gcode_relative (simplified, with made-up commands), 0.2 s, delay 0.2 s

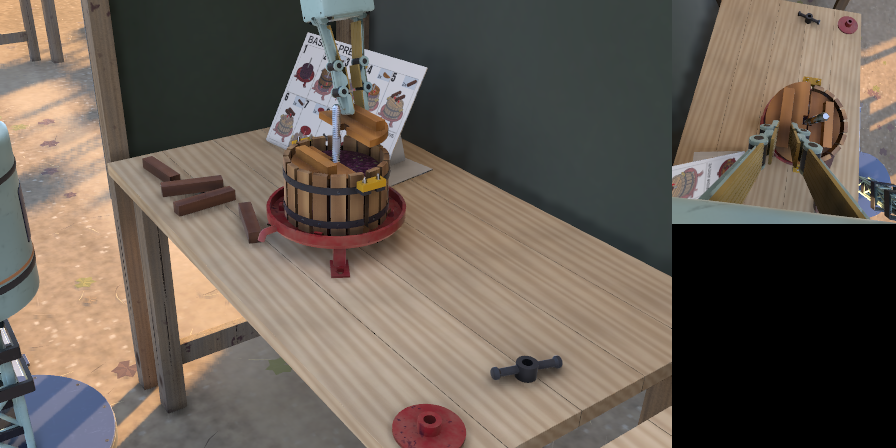R 739 -309 1031, 0 -33 -95, -100 -2 1, 21. Camera -70 -1513 1531, 47 74 -47, 84 -54 0

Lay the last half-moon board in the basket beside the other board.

G91 G1 X-0.5 Y0.3 Z-3.5 A0.0 B0.0 C0.0 S0.0
